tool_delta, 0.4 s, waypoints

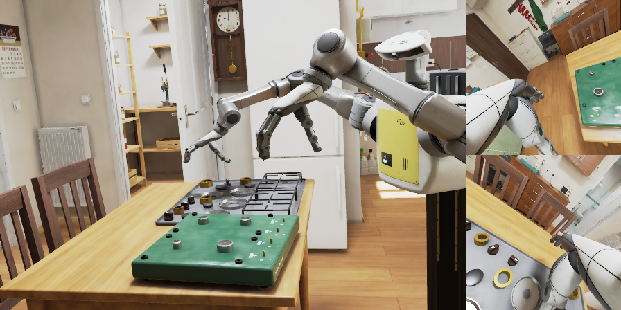R -136 388 1943, -1 100 0, -96 -1 29, 104, tips 6 -39 115, 25 143 112, 7 142 112, -11 143 108. L 111 187 1043, 0 100 0, 97 0 25, 104, tips 9 10 133, 25 -112 135, 7 -113 135, -11 -113 131. Base. Camera 539, -1 18 98, 100 8 0

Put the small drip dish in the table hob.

R490502502500500501500t500500499i500500500m500500500r500500500 L500500500500500500500 B500500500
